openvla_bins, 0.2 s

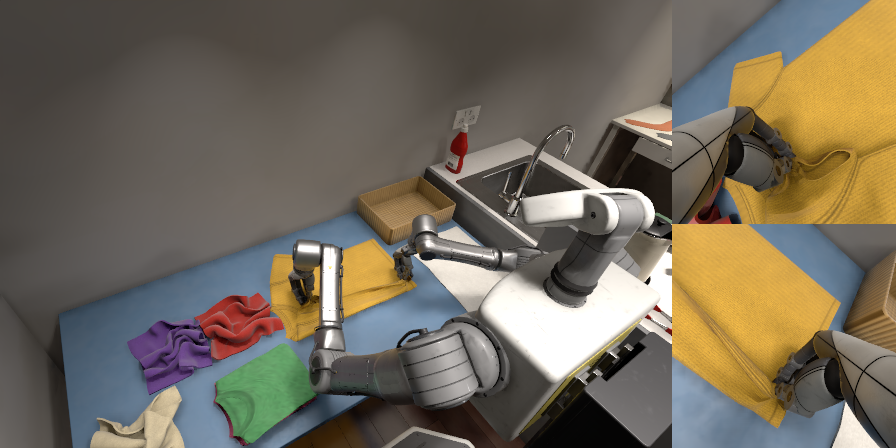R 248 189 1407, 18 93 32, -50 -20 84, 0, tips 20 55 129, 25 64 137, 5 60 135, -11 54 131. L -90 247 1315, 17 93 32, 50 20 -84, 0, tips 20 -59 128, 27 -66 137, 5 -55 134, -11 -53 131. Base. Camera 1081, 5 -75 -66

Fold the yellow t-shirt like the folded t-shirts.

126 126 130 132 126 130 0 128 128 128 128 128 128 128 128 128 128 128 128 128 127 128 132 126 130 0 128 128 128 128 128 128 128 128 128 128 128 128 128 128 128
